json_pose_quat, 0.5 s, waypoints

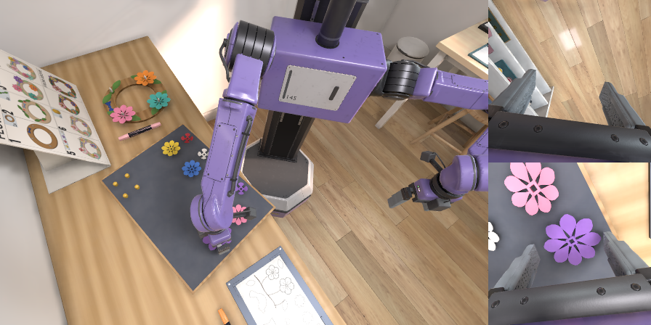R 577 -213 41, -1 0 -100, 84 54 -1, 94. L 403 328 89, 0 0 -100, -11 99 1, 94. Base. Camera 721 -151 739, -48 -3 -88, -17 98 6
{"right": {"position": [0.577, -0.213, 0.041], "rotation": [0.003, -0.477, -0.879, 0.003], "gripper": 0.094}, "left": {"position": [0.403, 0.328, 0.089], "rotation": [0.002, 0.054, -0.999, -0.003], "gripper": 0.094}, "base": [0.000, 0.000, 0.000]}

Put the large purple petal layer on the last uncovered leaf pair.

{"right": {"position": [0.580, -0.212, 0.030], "rotation": [-0.001, -0.476, -0.879, 0.002]}, "left": {"position": [0.402, 0.328, 0.090]}}
